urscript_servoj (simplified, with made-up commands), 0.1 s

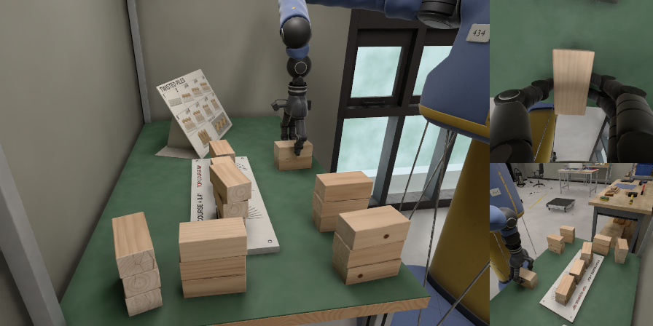R joints 109 62 -128 137 -70 -9 -103, 487 -349 84, 0 -1 -100, -12 -99 1, 57, tips 0 -40 177, 15 39 178, -15 39 178. Torso joints 643. Base. Camera 961 539 486, -29 -86 -43, -95 32 0
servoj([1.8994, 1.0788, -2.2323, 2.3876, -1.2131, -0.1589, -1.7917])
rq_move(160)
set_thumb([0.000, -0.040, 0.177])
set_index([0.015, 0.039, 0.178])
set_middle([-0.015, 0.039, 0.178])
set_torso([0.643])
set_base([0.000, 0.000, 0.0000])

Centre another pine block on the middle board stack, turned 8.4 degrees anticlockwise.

servoj([1.9002, 1.0793, -2.2319, 2.3883, -1.2137, -0.1581, -1.7914])
rq_move(187)
set_thumb([0.000, -0.026, 0.174])
set_index([0.015, 0.029, 0.177])
set_middle([-0.015, 0.028, 0.176])
set_base([0.000, 0.000, 0.0001])
